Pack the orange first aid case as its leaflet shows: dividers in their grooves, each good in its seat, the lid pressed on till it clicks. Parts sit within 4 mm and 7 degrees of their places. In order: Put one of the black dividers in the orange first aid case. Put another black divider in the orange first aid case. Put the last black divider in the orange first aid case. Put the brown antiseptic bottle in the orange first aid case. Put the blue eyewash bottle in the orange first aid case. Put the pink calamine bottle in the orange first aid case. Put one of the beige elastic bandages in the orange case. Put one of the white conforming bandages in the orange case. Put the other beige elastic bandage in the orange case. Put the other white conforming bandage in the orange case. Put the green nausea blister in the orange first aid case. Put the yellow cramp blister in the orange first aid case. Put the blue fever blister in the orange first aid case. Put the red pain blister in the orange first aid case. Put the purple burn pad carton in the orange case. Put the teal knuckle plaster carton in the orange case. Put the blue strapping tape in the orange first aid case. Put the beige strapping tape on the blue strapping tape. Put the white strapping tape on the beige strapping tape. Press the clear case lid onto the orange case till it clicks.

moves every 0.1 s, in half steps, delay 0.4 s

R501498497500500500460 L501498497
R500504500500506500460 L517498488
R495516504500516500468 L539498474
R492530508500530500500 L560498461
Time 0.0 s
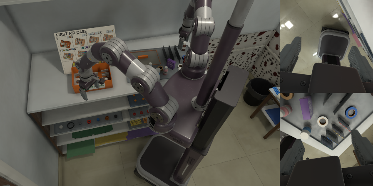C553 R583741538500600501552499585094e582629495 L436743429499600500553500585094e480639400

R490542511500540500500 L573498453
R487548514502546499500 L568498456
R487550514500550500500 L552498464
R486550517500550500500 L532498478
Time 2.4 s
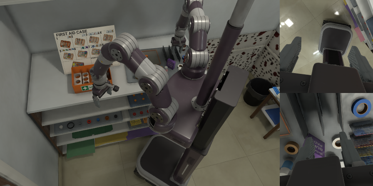C553 R576768547501600500599500517050e578650512 L456743417499600500553500585094e490629394

R529510568
R523518560502502499500
R519526544
R510532524
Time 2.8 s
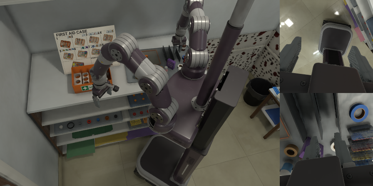C553 R578768552500600500599500517030e579653514 L456743417500600500553500585094e490629394

R504538505
R501540497
R501540497
R499534498
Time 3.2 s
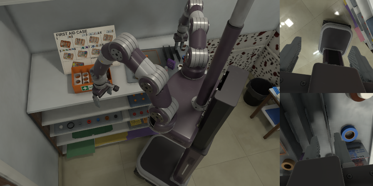C553 R583772565500600499599500516030e582662520 L456743417499600500553500585094e490629394

R499526498
R501512497
R500502496
hold
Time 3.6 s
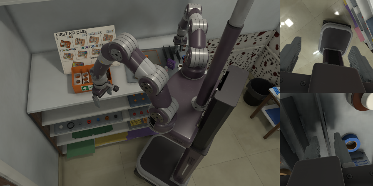C553 R584780566500600500599500516030e583670522 L456743417499600500553500585094e490629394

R501498497500500500470
R501498497
hold
hold
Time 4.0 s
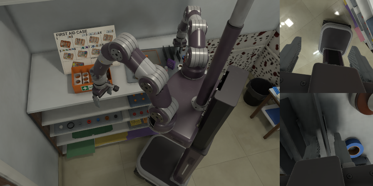C553 R584785566500600500599500516030e583673523 L456743417499600500553500585094e490629394

hold
hold
R501474497
R502450499
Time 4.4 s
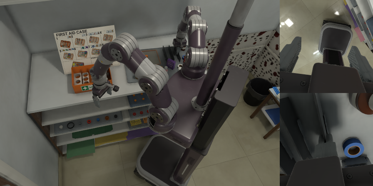C553 R584785566500600500599500516002e583673523 L456743417499600500553500585094e490629394

R501432497
R501422497
R499416498
R494420496
R470432487498508501500
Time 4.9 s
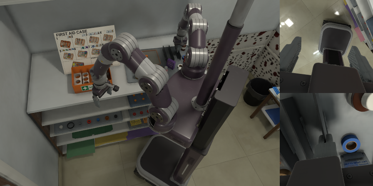C553 R584780566500600500599500516002e583669522 L456743417499600500553500585094e490629394

R439448474498516501500
R408470463500522500500
R387490455500526500500
R378498450498530501500
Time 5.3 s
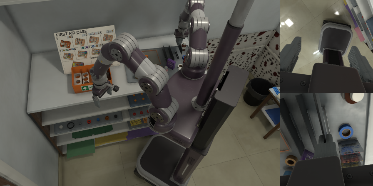C553 R583762565500600501599500515002e582656517 L456743417499600500553500585094e490629394

R377500451498530501500
R379500452500530500500
R378502450500530500500
R376504449499530503500
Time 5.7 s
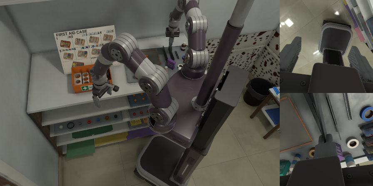C553 R562757558501600501600499498002e571648512 L456743417499600500553500585094e490629394

R378508450499530503500
R384510454501528502500
R395512458501526502500
R422510466501520502500
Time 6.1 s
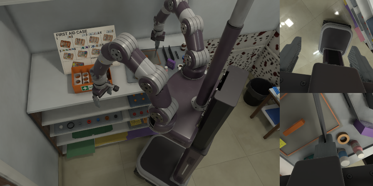C553 R539757549501600500598499478002e556648507 L456743417499600500553500585094e490629394

R449506478500512500500
R476500489499506503500
hold
hold
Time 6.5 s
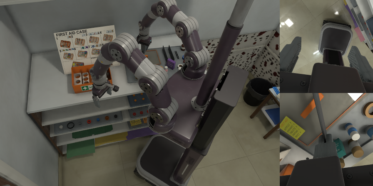C553 R512760538501600500590499456002e541651502 L455743417499600500553500585094e490629394

hold
R499498498 B501500501
B506504511
B515510528
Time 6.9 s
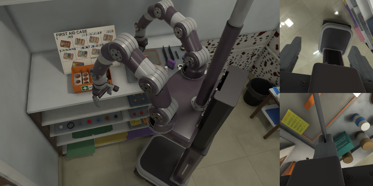C553 R507761536500600500588500453002e537653500 L456743417499600500553500585094e490629394

R497498497501500497500 B525516545
B530519554
B530520555
B525517547
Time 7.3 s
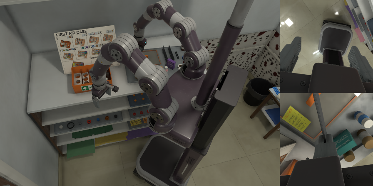C553 R502761535499600499589500455002e535653500 L454742414499600500551501586094e489629393

B517510531
B508504516
B509503516
R506500504 B518507530
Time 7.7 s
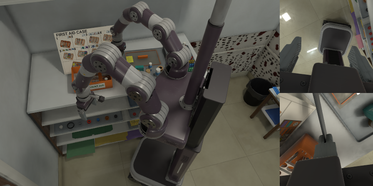C553 R465761522502600500595498469002e506653493 L436743395500600500537500593094e476629381

B527511546
B533513555
B533513554
B526510544
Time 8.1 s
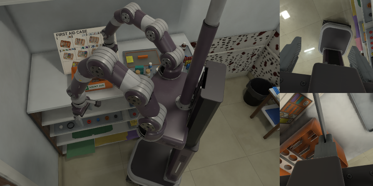C553 R456760516500600500597500474002e493652488 L435742388499600500531500595094e472629374

B516506528
hold
hold
hold
